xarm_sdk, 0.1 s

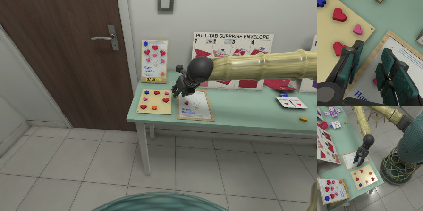R 666 -137 63, 55 14 -82, 25 -97 0, 34. Camera 133 -6 476, 73 -4 -68, -5 -100 0
arm.set_servo_cartesian([665.7, -136.9, 63.3, 179.8, -34.6, 14.6])
arm.set_gripper_position(258)

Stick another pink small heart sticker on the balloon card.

arm.set_servo_cartesian([673.1, -93.6, 70.3, 179.8, -34.8, 7.6])
